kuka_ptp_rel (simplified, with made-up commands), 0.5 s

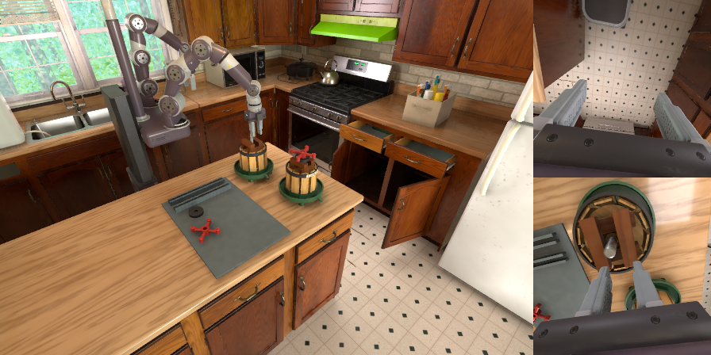R joints 41 23 18 96 0 42 51, 365 -455 1165, 1 0 -100, 100 -5 1, 32. L joints 0 2 -6 134 1 50 -1, 321 187 1272, 0 -1 -100, 1 100 -1, 94. Torso joints 899. Base. Camera -373 -1528 1777, 49 66 -57, 79 -61 -3

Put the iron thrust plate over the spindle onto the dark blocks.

R: PTP_REL {A1 14.39, A2 -11.11, A3 3.83, A4 12.99, A5 0.18, A6 -5.46, A7 -5.07}
L: PTP_REL {A1 0.00, A2 0.10, A3 0.00, A4 -0.09, A5 0.00, A6 0.01, A7 0.00}
